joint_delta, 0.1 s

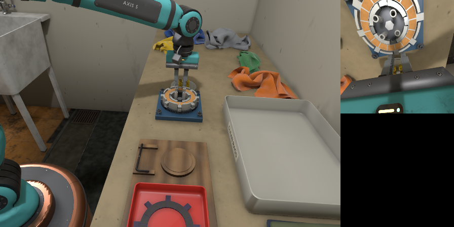R joints -6 9 100 0 71 -60, 729 65 61, 0 0 -100, -91 41 0, 19. Camera 421 -573 460, 31 73 -61, 93 -37 4

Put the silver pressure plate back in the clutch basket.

R499497484500519508506
